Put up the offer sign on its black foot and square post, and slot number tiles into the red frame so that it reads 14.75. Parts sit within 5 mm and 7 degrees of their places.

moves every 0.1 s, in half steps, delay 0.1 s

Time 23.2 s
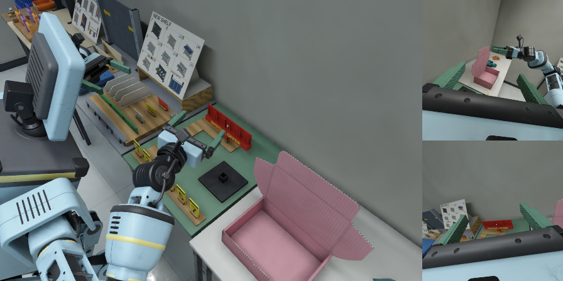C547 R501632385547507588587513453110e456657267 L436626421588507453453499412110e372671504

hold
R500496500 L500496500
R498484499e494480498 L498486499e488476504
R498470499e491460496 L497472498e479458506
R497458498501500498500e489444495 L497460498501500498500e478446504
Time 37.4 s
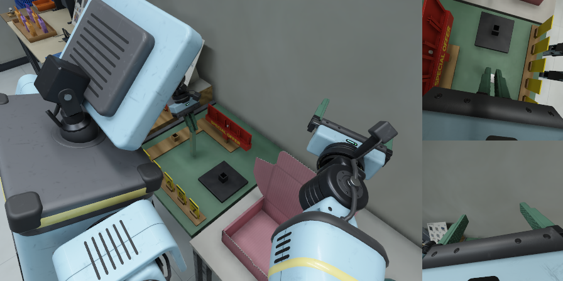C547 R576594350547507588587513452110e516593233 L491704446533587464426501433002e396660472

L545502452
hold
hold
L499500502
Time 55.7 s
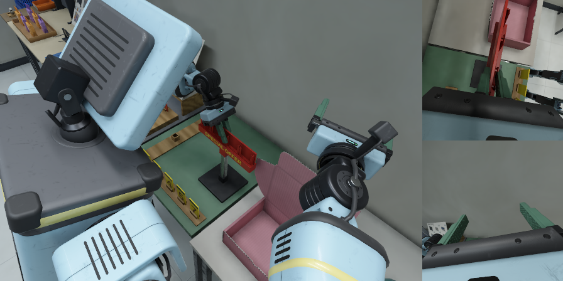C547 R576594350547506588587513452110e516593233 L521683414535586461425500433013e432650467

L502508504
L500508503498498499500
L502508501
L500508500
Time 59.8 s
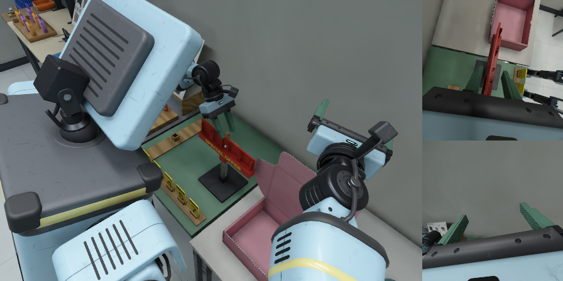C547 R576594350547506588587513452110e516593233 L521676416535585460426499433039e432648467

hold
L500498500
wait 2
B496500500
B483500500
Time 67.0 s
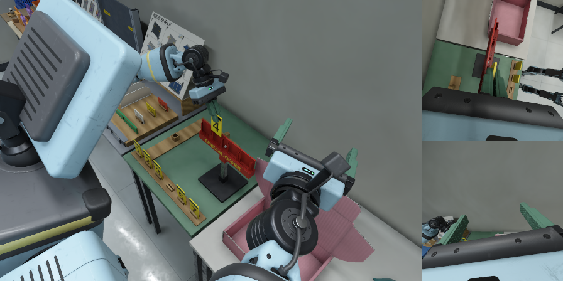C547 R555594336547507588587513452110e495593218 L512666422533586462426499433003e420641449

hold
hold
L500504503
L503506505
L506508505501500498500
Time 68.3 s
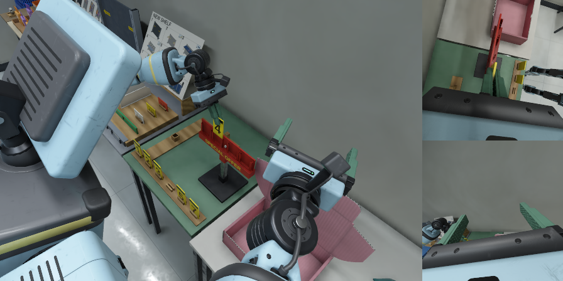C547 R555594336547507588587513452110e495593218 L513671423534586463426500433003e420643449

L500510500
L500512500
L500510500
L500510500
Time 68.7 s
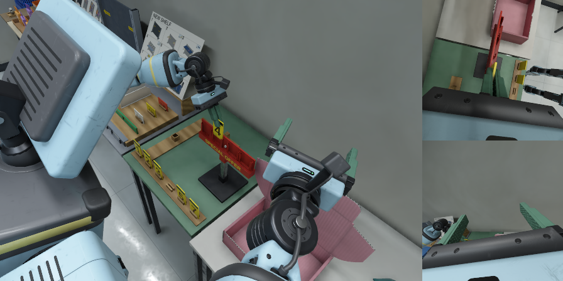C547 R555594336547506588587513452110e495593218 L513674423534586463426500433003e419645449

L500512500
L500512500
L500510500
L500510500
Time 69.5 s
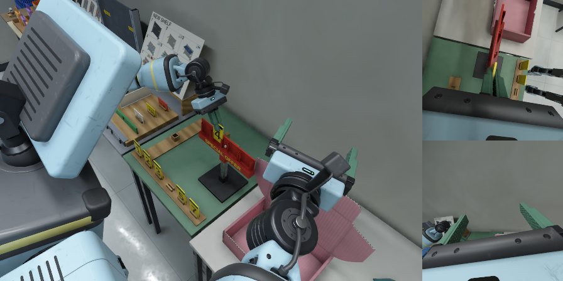C547 R555594336547507588587513452110e495593218 L513679423534586463426500433003e419647449

L500510500
L500510500
L500506500
hold
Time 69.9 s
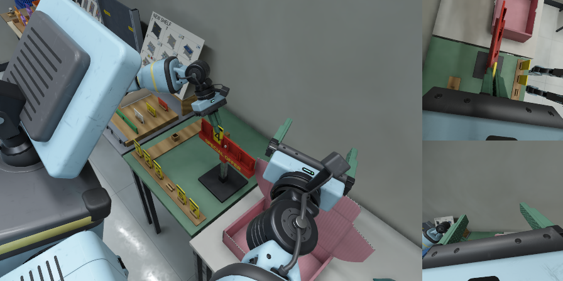C547 R555594336547506588587513452110e495593218 L513680423534586463426500433003e419648449

L500500500
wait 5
L500500500500500500535
hold
hold
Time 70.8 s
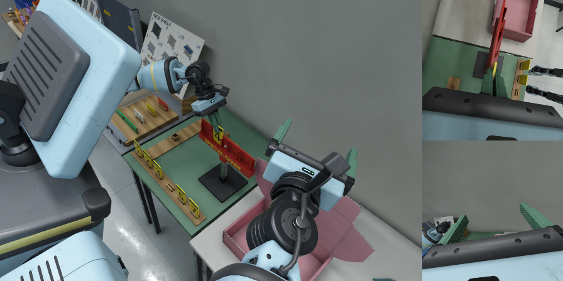C547 R555594336547506588587513452110e495593218 L513680423534586463426500433014e419648449

hold
hold
hold
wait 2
L499488502
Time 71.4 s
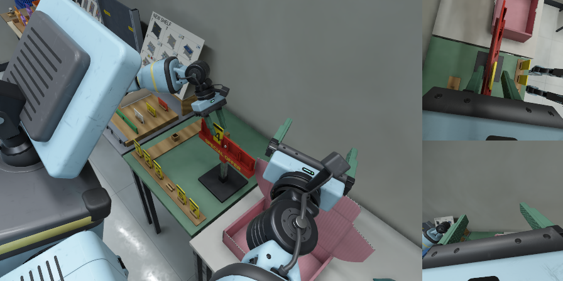C547 R555594336547506588587513452110e495593218 L513680423534586463426500433038e419648449

L499474502
L496450502
L489436498
L472442484
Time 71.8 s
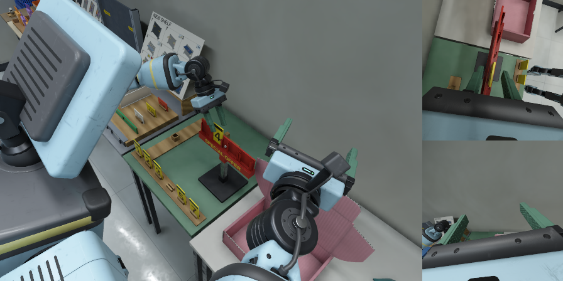C547 R555594336547507588587513452110e495593218 L513675423534586463426500433038e419645449

L454460468
L437482451
L426500439
L423522436
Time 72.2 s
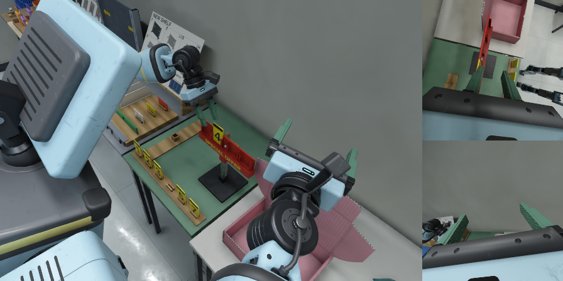C547 R555594336547506588587513452110e495593218 L504665417534586463426500432038e413642453

L426540441
L440564453
L454580465
L463592473
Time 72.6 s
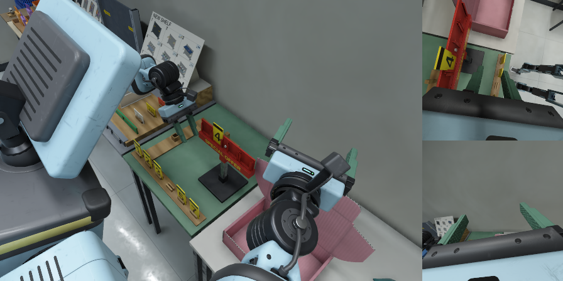C547 R555594335547506588587513452110e495593218 L488673405535586463426501432038e402648456

L469596478
L469598481
L469598481e467536495
L473596482
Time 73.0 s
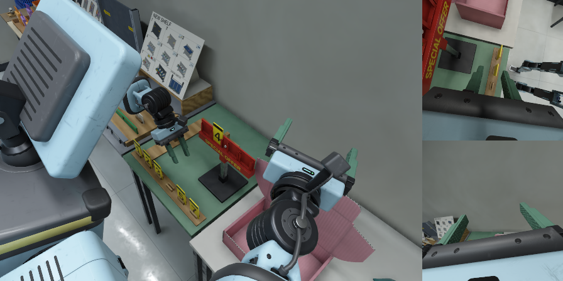C547 R555594336547506588587513452110e495593218 L481694400534586463426500433038e394658456

L479592484
L486584485
L495568488
L502546491
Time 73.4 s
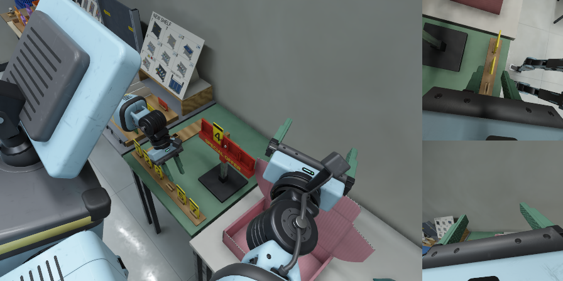C547 R555594336547507588587513452110e495593218 L476714396534586462426500433038e389666454

L502530494499500502500
hold
L500504500500500500500
hold
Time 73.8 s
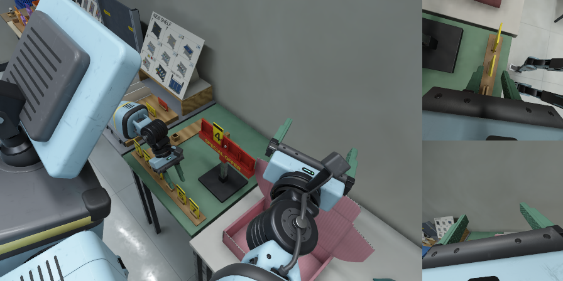C547 R555594336547507588587513452110e495593218 L476721394533586462426499433038e389670452

hold
L504508495
L508518491500500500486
L512530486
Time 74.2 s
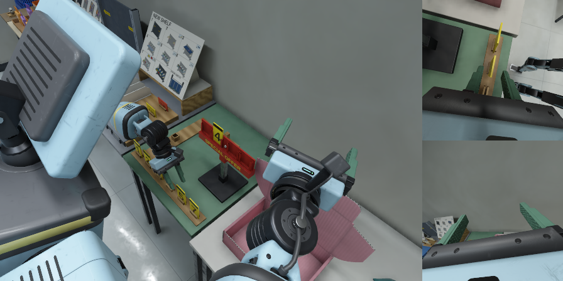C547 R555594336547507588587513452110e495593218 L477723394534586462426499433030e390671451

L516538485498500499488
L513532488
L508520491
L504508495
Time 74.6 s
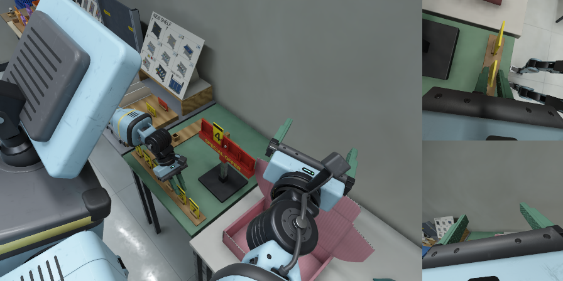C547 R555594336547507588587513452110e495593218 L479729391534586461426499433018e392674449

L501504498
hold
L500500500501500498482
hold
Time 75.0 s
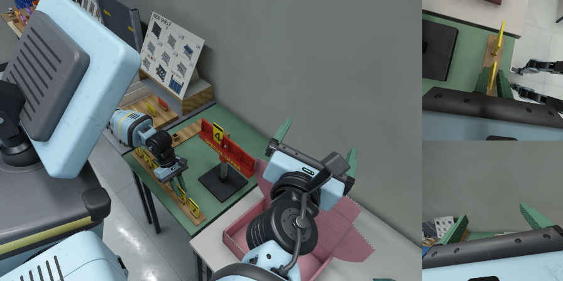C547 R555594336547506588587513452110e495593218 L480730390534586461426500433018e393675449

hold
hold
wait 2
L500488500
L500474500
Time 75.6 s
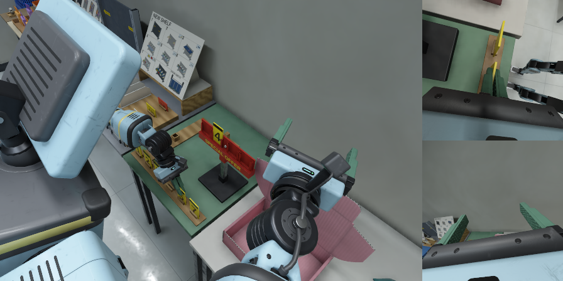C547 R555594336547507588587513452110e495593218 L480730390535586462426500433003e393675449

L500452500
L503436500
L508422499e519462514
L517414499
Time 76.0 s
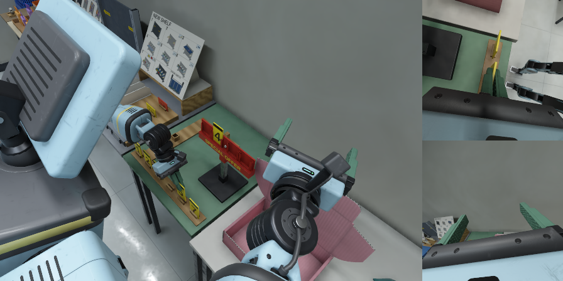C547 R555594336547506588587513452110e495593218 L480721391535586462426500433003e393671451

L531416498
L544420496
L558424495
L568428495
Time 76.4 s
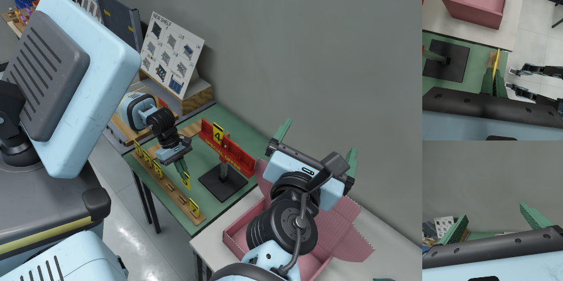C547 R555594336547506588587513452110e495593218 L488700390535586462426500433003e405662451

L573432495
L576432495500500500500
L576434495
L576436495
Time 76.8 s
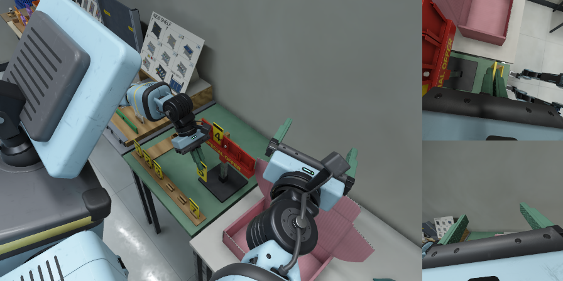C547 R555594336547507588587513452110e495593218 L502687389534586462426500433003e417656448

L576434495
L576436498
L576444507
L575456517
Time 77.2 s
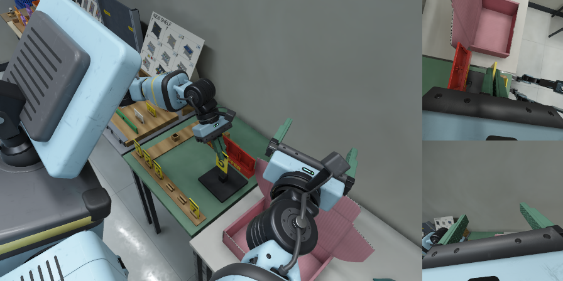C547 R555594336547507588587513452110e495593218 L518673388534586462426499433003e432647439

L566474528
L553488533
L536498529
L521500518
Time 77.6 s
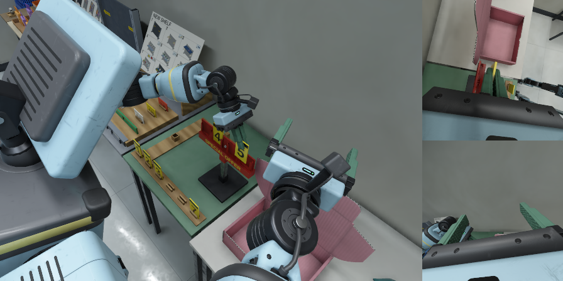C547 R555594336547507588587513452110e495593218 L534666394534586462426499433003e442639429

hold
hold
hold
hold
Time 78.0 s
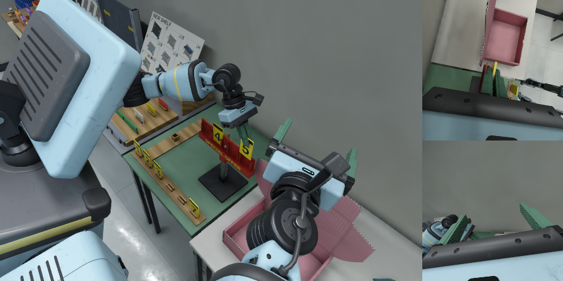C547 R555594336547506588587513452110e495593218 L535666395534586462426500433003e443639429

L502502501
L505506504
L505508504
L503510505
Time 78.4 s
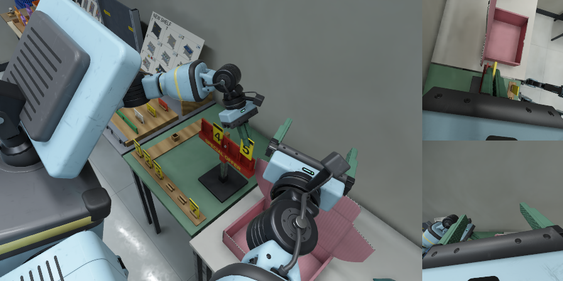C547 R555594336547506588587513452110e495593218 L536667396534586462426500433003e443639428

L503510505500498500500
L505508504
L503508503
L502510501
